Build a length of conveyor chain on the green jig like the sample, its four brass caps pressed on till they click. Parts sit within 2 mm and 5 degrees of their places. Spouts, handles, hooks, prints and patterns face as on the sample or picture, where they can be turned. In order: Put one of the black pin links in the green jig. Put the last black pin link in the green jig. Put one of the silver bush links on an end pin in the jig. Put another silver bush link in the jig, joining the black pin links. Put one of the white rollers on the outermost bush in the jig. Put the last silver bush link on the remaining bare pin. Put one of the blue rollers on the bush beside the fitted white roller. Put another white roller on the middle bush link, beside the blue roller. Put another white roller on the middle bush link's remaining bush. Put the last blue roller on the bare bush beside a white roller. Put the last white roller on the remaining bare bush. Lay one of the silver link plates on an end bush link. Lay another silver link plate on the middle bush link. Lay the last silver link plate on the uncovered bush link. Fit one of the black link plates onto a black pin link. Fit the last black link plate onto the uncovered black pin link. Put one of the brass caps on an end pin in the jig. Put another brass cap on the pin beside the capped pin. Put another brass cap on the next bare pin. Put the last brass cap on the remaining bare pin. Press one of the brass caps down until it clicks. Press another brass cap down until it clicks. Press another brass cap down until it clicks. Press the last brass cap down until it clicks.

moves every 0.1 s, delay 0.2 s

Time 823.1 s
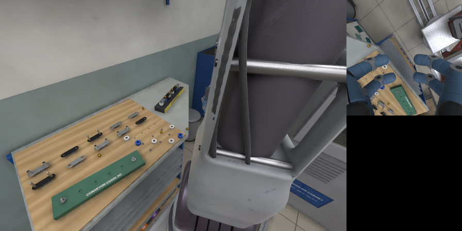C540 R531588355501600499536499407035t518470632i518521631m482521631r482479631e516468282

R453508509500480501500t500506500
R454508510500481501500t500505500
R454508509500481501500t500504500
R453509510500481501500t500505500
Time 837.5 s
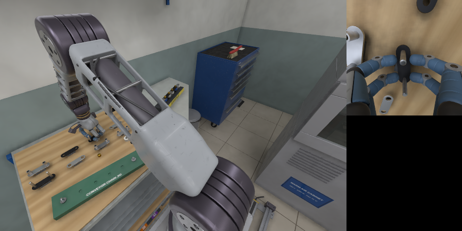C540 R391644380500600500407499536019t518481630i518517630m482517630r482483631e445519335

R500495500r500506497
R500494500i500495497m500494497r500507496
Rt500503498i500494497m500493497r500508496
Ri500493497m500492496r500509495
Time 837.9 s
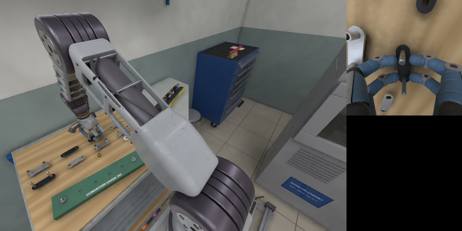C540 R391643380500600500407500536018t518482630i518516630m482516630r482482631e445518335

Rt500504498i500492496r500510495
Ri500491496m500491496r500511495
R500498500t500505497m500490495r500512494
R500492500t500506497i500490495m500489494r500513493
R501485497500501500500i500489495
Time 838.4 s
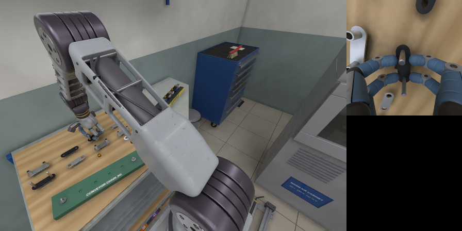C540 R391642380500600500407500536018t518482630i518516630m482516630r482482631e445518335

R504480486500505500500i500489494m500488494r500514493
R508479474499508499500
R512482461499510499500
R515488453500512500500
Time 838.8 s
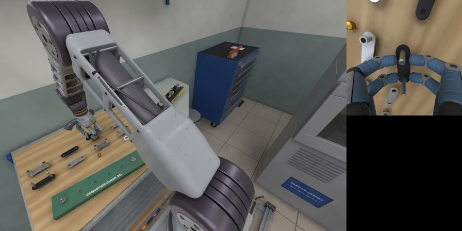C540 R392636376500600500408500540018t518482630i518516630m482516630r482482631e447514332

R516492449500513500500
R516496449500512500500
R516498449499512500500
R517499449499512500500
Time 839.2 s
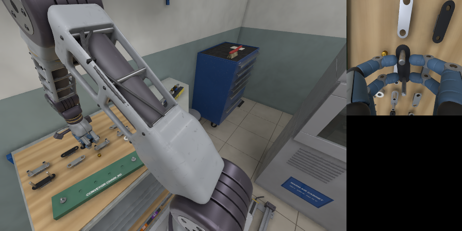C540 R399631354500600501418500557018t518482630i518516630m482516630r482482631e452499319

R517501449499512499500
R516502448499512499500
R516504450499512500500
R515506454500512500500
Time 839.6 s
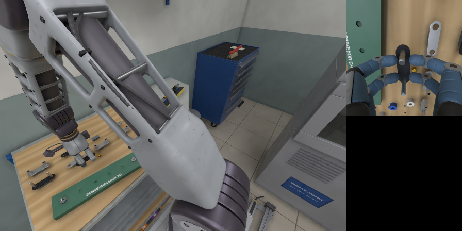C540 R406632332501600500429500571018t518482630i518516630m482516630r482482631e454493308

R511508465500509500500
R506509478499506500500
R503506491
hold
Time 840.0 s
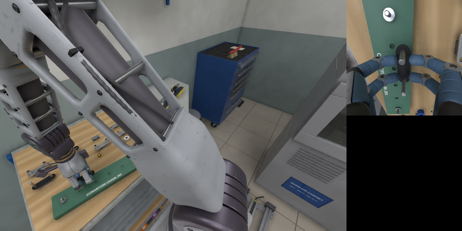C540 R410635317500600500439500579018t518482630i518516630m482516630r482482631e454490301

R501500500
hold
hold
R502503498
R505506495
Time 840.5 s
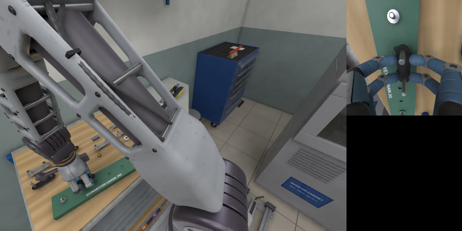C540 R411636316500600499440501580018t518482630i518516630m482516630r482482631e453491300

R506508494
R506507495
R504504497
hold
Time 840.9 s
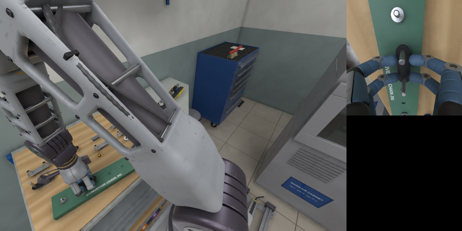C540 R412638314500600499440501580018t518482630i518516630m482516630r482482631e452491300

hold
hold
R499502500
R499505500
R500507500r500514492
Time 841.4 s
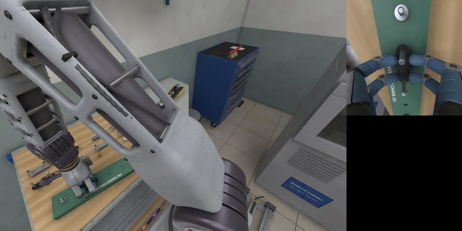C540 R413639313500600499440501580018t518482630i518516630m482516630r482482631e452492300

R500506500
R500504500
R500502500
hold
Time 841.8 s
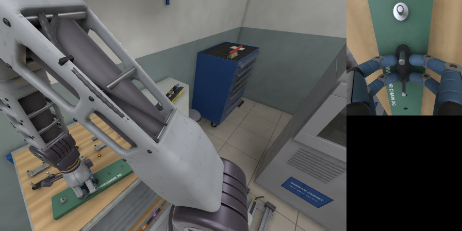C540 R413642313500600499440501580018t518482630i518516630m482516630r482482631e450494301

hold
Rt500503498i500494497m500494497r500508496
Rt500499500i500499500m500499500r500501500
Ri500501500m500501500r500499500
Rt500499500
R500499500t500498500i500502500m500502500r500498500
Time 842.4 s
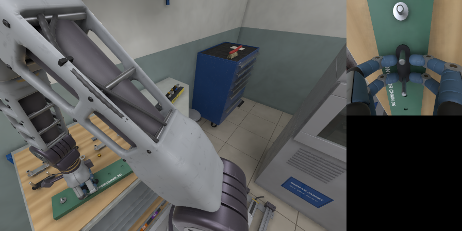C540 R413642314500600499440501580018t518481630i518516630m482516630r482482631e450494301

R500496500i500503500m500503500r500498500
R500489500t500495500i500506500m500506500r500495500
R499483500501499500500t500495500i500507500m500507500r500494500
R496477500t500496501
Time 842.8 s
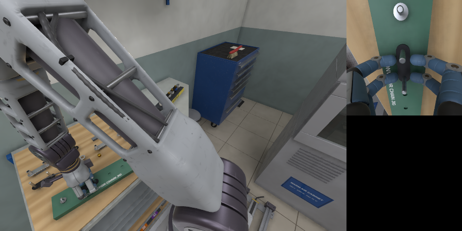C540 R413641313500600499440501580023t518479630i518518630m482519630r482480631e450493300

R489475501500498500500
R474479503500497500500
R459487505500495500500
R450494505500494500500
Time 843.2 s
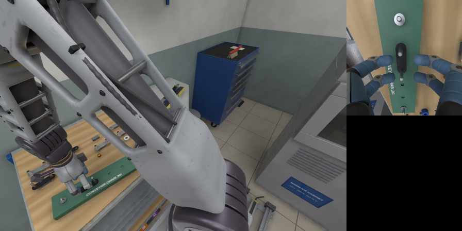C540 R410631314500600500438500579033t518475631i518524630m482525631r482475631e456489298

R447497506500494500500
R446500506500494500500
R447502506500494500500
R448505506500494500500
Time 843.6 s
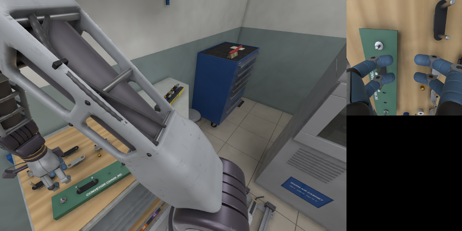C540 R389628316501600500432500573034t518475631i518525630m482525631r482475631e449494298

R452507506500495501500
R465510504500496501500
R479510502500497501500
R490507501
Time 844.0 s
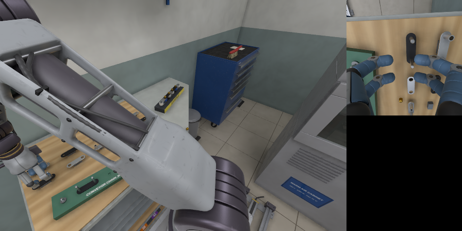C540 R368630319501600500426501568034t518475631i518525630m482525631r482475631e437505299

hold
hold
hold
R501507500
R501514501
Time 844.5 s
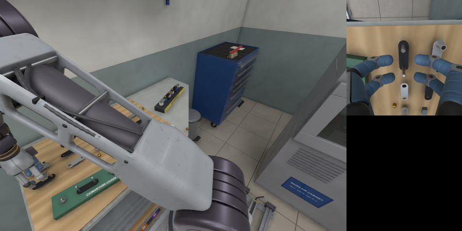C540 R364633319500600500425500566034t518475631i518525630m482525631r482475631e434510300

R501522501
R501525501500501500500t500504500i500499500m500498500r500502500
R500521500t500507500i500495500m500495500r500505500
R500513500r500505500
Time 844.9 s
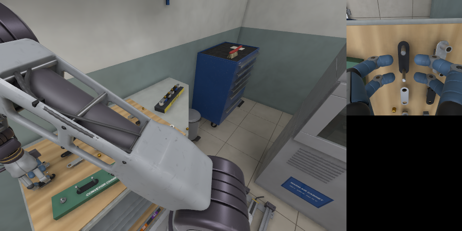C540 R364638320500600500425500566034t518475631i518525630m482525631r482475631e432513301

R500506500i500495500m500495500r500505500
Ri500495500m500495500r500505500
Rt500496500i500495500m500495500r500505500
Rt500498499i500498499m500498499r500503499
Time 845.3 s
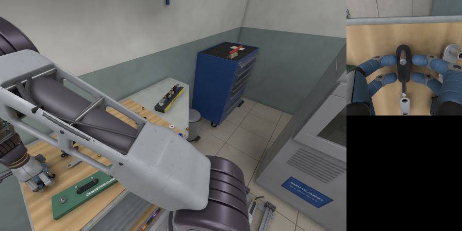C540 R364645320500600500426500567023t518481631i518520630m482520631r482479631e429516301

Rt500501498i500496498m500496498r500505497
Rm500496497
Rt500504499i500496499m500495498r500506498
R500498500i500496499
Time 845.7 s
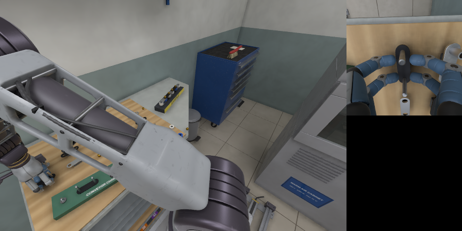C540 R365645320500600500426500567020t518480630i518516629m482517630r482483630e429516301

R500491500m500495498r500506498
R505483501500501500500i500495498m500494498r500506497
R515476502500502500500t500503499i500494497m500493497r500507496
R528474505500503500500i500493497r500508496
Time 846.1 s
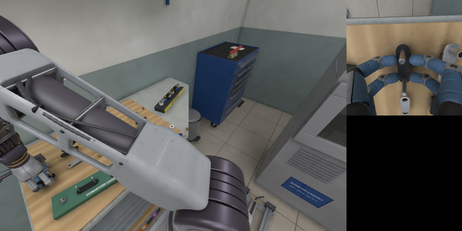C540 R365643320500600500426500567018t518482630i518516630m482517630r482483631e430515301

R541479507500504500500t500504498i500492496m500492496r500509495
R549486508500504500500t500505498m500491496r500510495
R552492508500504500500t500505497i500491495r500511494
R553495509500505500500t500506497i500490494m500490495r500512493
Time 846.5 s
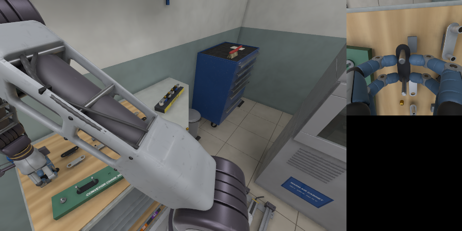C540 R376634321500600500428500570018t518482630i518516630m482517630r482483631e439504301

R553498508500505499500i500489494m500489495r500513493
R553499508500504499500t500507496i500488493m500488494
R553500509500504499500
R553500509500505500500
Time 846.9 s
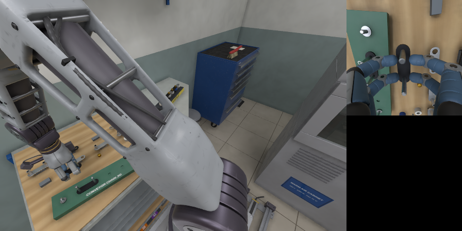C540 R398631325500600500433500575018t518482630i518516630m482517630r482483631e451494303

R553502508500505500500
R551504508500504499500
R545508507500503499500
R534512505500503499500
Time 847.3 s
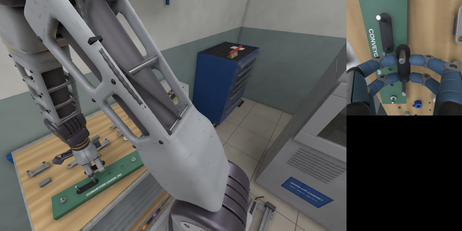C540 R424632329499600500439500579018t518482630i518516630m482517630r482483631e464486307

R519515503
R506514501
R501508500
hold
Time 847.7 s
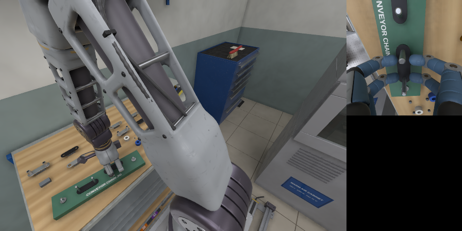C540 R436638331500600500442500581018t518482630i518516630m482517630r482483631e464488312

hold
hold
R500502499
R500505499500499500500
R500507499
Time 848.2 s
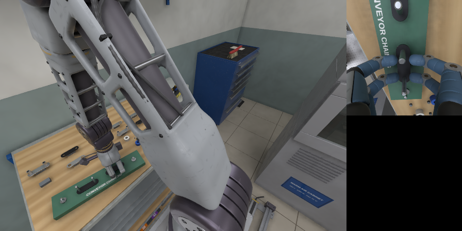C540 R436639331500600500442500581018t518482630i518516630m482517630r482483631e463488312

R500506500500499500500
R500504500
R500502500
hold
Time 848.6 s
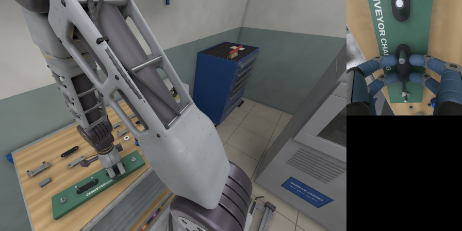C540 R436641330500600500441500580018t518482630i518516630m482517630r482483631e461490313

hold
R500500500
hold
Rt500505498i500490495m500491497r500511495
Rt500502499i500497498m500497499r500504498
Rt500499500i500501500m500501500r500499500
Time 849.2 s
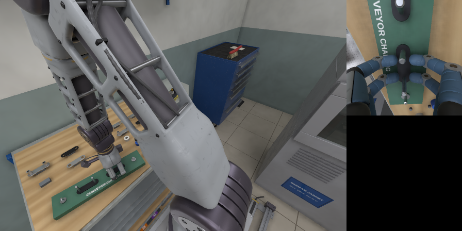C540 R436642330500600500440500580018t518482630i518516630m482517630r482483631e461490313

R500499500
Rt500498500i500501500r500498500
R500499500t500497500i500504500m500503500r500497500
R500497500t500494500i500507500m500507500r500494500
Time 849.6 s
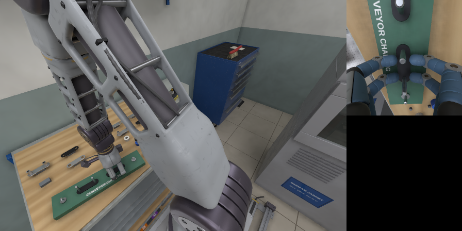C540 R436642330500600500440500580020t518481630i518517630m482517630r482482631e461490313

R500490500i500507500m500507500r500494499
R500483500
R498477503500499500500r500498500
R493475508500498500500
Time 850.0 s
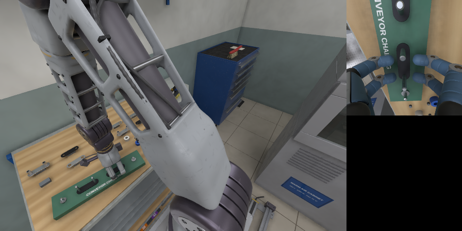C540 R436639330500600500440500580031t518476630i518523630m482523630r482477630e462489312

R483481520500497500500
R474488531500495500500
R469495539500494500500
R467498540500493500500t500500501
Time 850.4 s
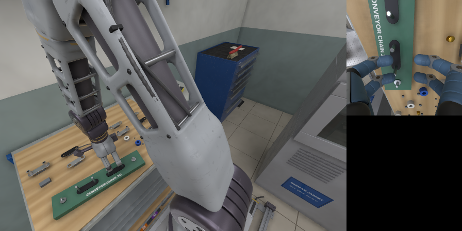C540 R431630336500600500438500578033t518475630i518524630m482525630r482475631e468485310

R465501541500493500500
R466503541501494500500
R468509540501494501500
R471514535501494501500
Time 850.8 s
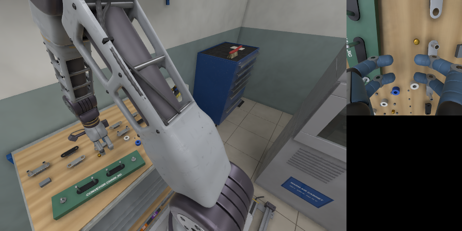C540 R415629355501600500429501571034t518475631i518524630m482525630r482475631e461493320

R480517524500495500500
R489517512500497500500
R496511504
hold
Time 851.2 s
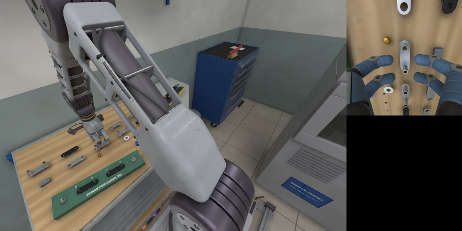C540 R406636366500600499425501566034t518475631i518524630m482525630r482475631e454503327

hold
hold
R501505499
R502512499
R502518499500501500500
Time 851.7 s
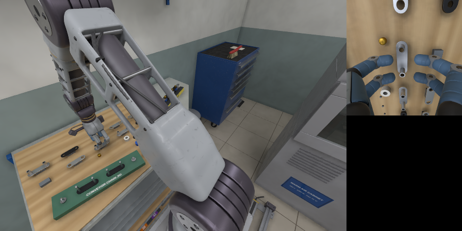C540 R406637366500600500425500566034t518475631i518524630m482525630r482475631e454503327

R501520499t500502500i500499500m500498500r500502500
R500517499t500505500i500495500m500495500r500505500
R500511499t500505500r500505500
Rt500504500i500495500m500495500r500505500
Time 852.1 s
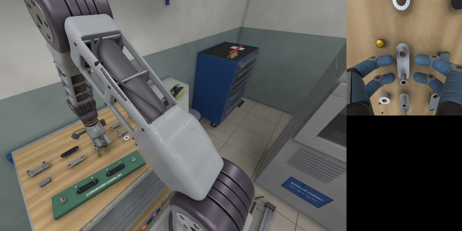C540 R406643366500600500425500566033t518475631i518524630m482525630r482475631e451507329

Rt500503500i500495500m500495500r500505500
R500500500i500495500m500495500r500505500
Rt500500499i500500501m500501500r500501500
Rt500500498i500497498m500496498r500504498
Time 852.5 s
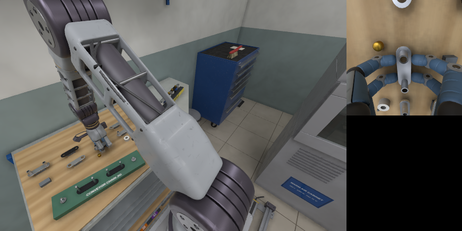C540 R406646366500600500425500566022t518480631i518519630m482519631r482481631e450508330

Rt500503497i500493496m500492496r500508496
R500499500t500506497i500490494m500489494r500511494
R500492500500501500500i500491496m500490495
R500484499t500505498i500492497
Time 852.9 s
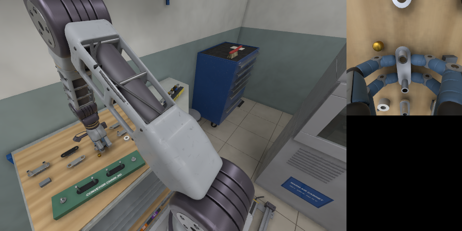C540 R406646366500600500425500566021t518480630i518517630m482518630r482482631e450509330

R499473493500502500500
R498466485500503500500
R498466472500504500500
R498473462500504500500
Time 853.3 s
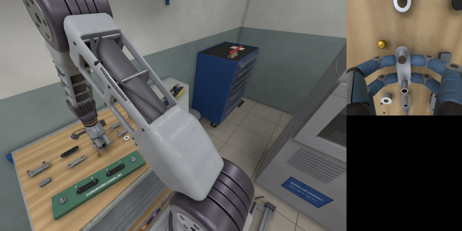C541 R406640365500600500426500568019t518481630i518516630m482517630r482482630e452504327

R497481452500504500500
R497488448500504500500
R497494446500505500500
R497498445499505500500
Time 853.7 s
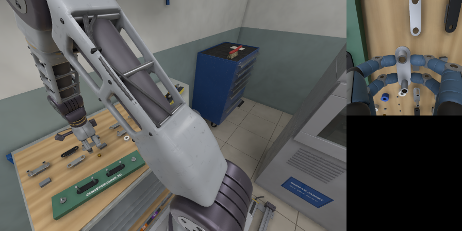C540 R405628349500600501431499572019t518481630i518516630m482517630r482482630e456494316

R497501444499504500500
R497502445499504500500
R497504447499505500500
R497507452500504500500
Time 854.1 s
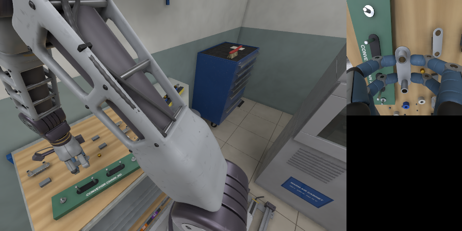C540 R404627326500600501436499576019t518481630i518516630m482517630r482482630e456490303

R498511466500503500500
R499513481
R500509493499501500500
hold
